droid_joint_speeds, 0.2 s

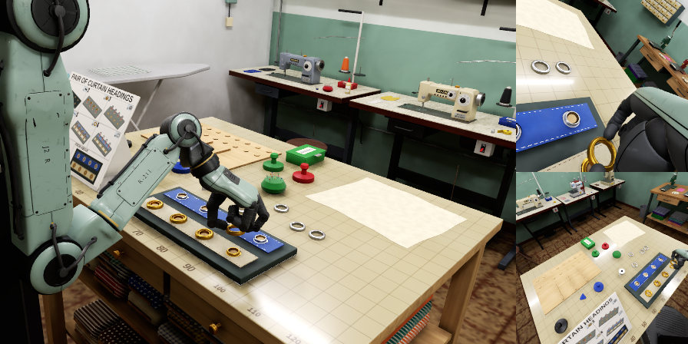R joints -61 -9 136 -29 -101 42, 328 274 75, -1 1 -100, 99 12 0, 22, tips 23 28 129, 23 84 130, 8 54 78, -14 51 69. Torso joints 704. Base. Camera 540 -622 595, -18 91 -37, 97 22 7

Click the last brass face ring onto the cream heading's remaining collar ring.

[0.08, -0.07, 0.05, 0.02, 0.03, -0.01, 0.94, 0.000, 0.000, 0.000, 0.000, 0.000, 0.000, 0.000, 0.000, 0.000, 0.000, 0.000, 0.000, 0.000, 0.000, 0.000, 0.00]
